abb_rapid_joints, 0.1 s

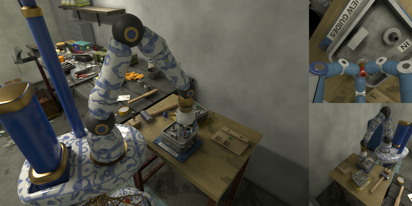R joints 0 20 0 127 1 33 -37, 420 2 88, 1 0 -100, 80 60 1, 12, tips 0 -10 132, 14 8 132, -14 8 132. Torso joints 544. Base. Camera 111 -560 708, 23 79 -56, 95 -31 -5
MoveAbsJ [-0.4,19.7,-0.3,126.7,0.6,32.9,-37.3], vmax, fine, tool0;
g_MoveTo 12.1;
Set_thumb [0.0,-10.1,132.0];
Set_index [14.1,7.8,132.1];
Set_middle [-13.9,7.9,132.1];
Set_torso [544.0];
Set_base [0.0,0.0,0.0];

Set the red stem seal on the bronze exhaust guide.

MoveAbsJ [-0.4,20.6,-0.3,127.0,0.5,31.8,-37.3], vmax, fine, tool0;
g_MoveTo 9.4;
Set_thumb [0.0,-9.7,131.2];
Set_index [12.3,7.3,131.3];
Set_middle [-11.5,6.8,131.4];
Set_base [-0.1,0.0,0.0];
